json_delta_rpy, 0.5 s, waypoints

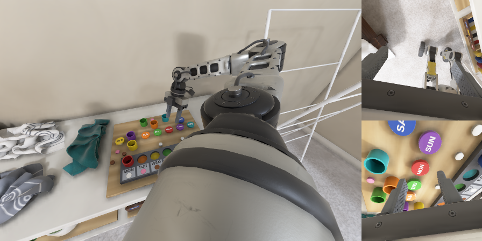R 295 -472 92, 10 30 -95, -95 31 0, 52. L 362 269 305, 0 0 -100, 0 -100 0, 110. Base. Head -66 43. Camera 74 -76 495, 30 -67 -68, -91 -41 0

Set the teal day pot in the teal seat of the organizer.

{"right": {"position": {"x": 71.3, "y": -44.5, "z": -20.9}, "rotation": {"roll": 1.6, "pitch": -0.9, "yaw": 0.2}}, "left": {"position": {"x": 0.1, "y": 0.0, "z": -0.1}}, "base": {"forward": 0.7, "left": -0.1, "turn_left": -0.1}, "head": {"pan": 0.2, "tilt": 0.0}}
